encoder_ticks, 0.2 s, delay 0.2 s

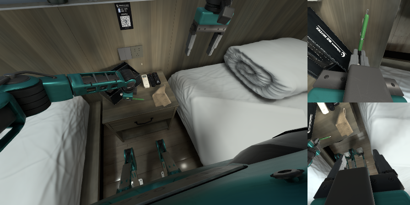R joints 120 58 -111 102 -73 90 -128, 443 -291 380, 1 3 -100, -19 -98 -3, 78. L joints 73 7 -105 69 61 -70 -28, 522 29 91, 27 13 -95, -95 22 -24, 8. Torso joints 29. Camera 109 -19 593, 55 -15 -82, -26 -96 0
3408,2713,781,3206,1213,3067,589,78,2876,2126,851,2832,2739,1252,1725,8,29

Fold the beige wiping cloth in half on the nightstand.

3290,2676,707,3241,1147,2857,888,64,2980,2085,730,2940,2617,1117,1756,0,29
